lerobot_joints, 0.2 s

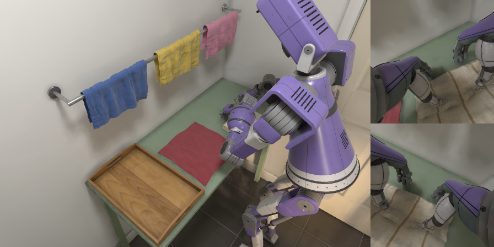R joints 5 38 -4 122 32 -65 27, 381 -237 36, -6 21 -98, 100 -1 -6, 71, tips 15 4 125, 21 90 126, 4 90 125, -12 91 122. L joints 45 4 -67 101 -2 -85 74, 382 -133 37, -6 -20 -98, -100 0 6, 72, tips 15 -4 125, 21 -91 126, 4 -90 125, -12 -91 122. Torso joints 482. Base. Camera -116 832 972, 49 -55 -68, -76 -65 -2
{"right_j1.pos": 5.3, "right_j2.pos": 37.6, "right_j3.pos": -3.5, "right_j4.pos": 122.0, "right_j5.pos": 32.2, "right_j6.pos": -64.8, "right_j7.pos": 27.3, "right_grip.pos": 74, "right_thumb_x.pos": 15.1, "right_thumb_y.pos": 3.9, "right_thumb_z.pos": 124.6, "right_index_x.pos": 20.8, "right_index_y.pos": 90.4, "right_index_z.pos": 125.7, "right_middle_x.pos": 4.5, "right_middle_y.pos": 89.5, "right_middle_z.pos": 125.0, "right_ring_x.pos": -12.2, "right_ring_y.pos": 90.9, "right_ring_z.pos": 121.5, "left_j1.pos": 45.0, "left_j2.pos": 4.3, "left_j3.pos": -67.2, "left_j4.pos": 101.3, "left_j5.pos": -2.5, "left_j6.pos": -85.2, "left_j7.pos": 73.6, "left_grip.pos": 75, "left_thumb_x.pos": 15.2, "left_thumb_y.pos": -3.9, "left_thumb_z.pos": 124.9, "left_index_x.pos": 20.9, "left_index_y.pos": -90.7, "left_index_z.pos": 125.8, "left_middle_x.pos": 4.2, "left_middle_y.pos": -90.1, "left_middle_z.pos": 125.4, "left_ring_x.pos": -12.1, "left_ring_y.pos": -90.9, "left_ring_z.pos": 121.5, "t1.pos": 482.4, "forward.pos": 0.0, "left.pos": 0.0, "turn_left.pos": 0.0}

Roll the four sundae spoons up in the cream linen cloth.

{"right_j1.pos": 4.9, "right_j2.pos": 36.8, "right_j3.pos": -4.2, "right_j4.pos": 120.0, "right_j5.pos": 31.3, "right_j6.pos": -62.7, "right_j7.pos": 26.4, "right_grip.pos": 75, "right_thumb_x.pos": 14.7, "right_thumb_y.pos": 3.6, "right_thumb_z.pos": 124.6, "right_index_x.pos": 20.9, "right_index_y.pos": 90.3, "right_index_z.pos": 125.8, "right_middle_x.pos": 4.4, "right_middle_y.pos": 89.2, "right_middle_z.pos": 125.0, "right_ring_x.pos": -12.3, "right_ring_y.pos": 90.7, "right_ring_z.pos": 121.5, "left_j1.pos": 44.2, "left_j2.pos": 4.5, "left_j3.pos": -67.7, "left_j4.pos": 99.5, "left_j5.pos": -3.4, "left_j6.pos": -83.0, "left_j7.pos": 74.2, "left_grip.pos": 74, "left_thumb_x.pos": 15.3, "left_thumb_y.pos": -3.6, "left_thumb_z.pos": 124.9, "left_index_x.pos": 21.0, "left_index_y.pos": -90.1, "left_index_z.pos": 126.0, "left_middle_x.pos": 4.2, "left_middle_y.pos": -89.8, "left_middle_z.pos": 125.4, "left_ring_x.pos": -12.1, "left_ring_y.pos": -91.1, "left_ring_z.pos": 121.5, "t1.pos": 482.4, "forward.pos": 0.0, "left.pos": 0.0, "turn_left.pos": 0.0}
